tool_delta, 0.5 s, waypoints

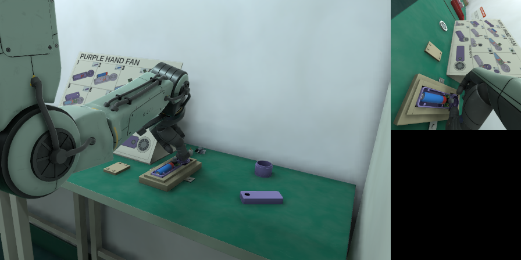R -34 318 778, 42 89 20, -52 5 85, 21, tips 21 27 128, 23 82 130, 8 53 83, -13 50 74. Camera 368, 2 30 95, 100 -5 0

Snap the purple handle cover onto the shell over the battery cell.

R435374526505548529504t502498500i500504501m500499506r500498506
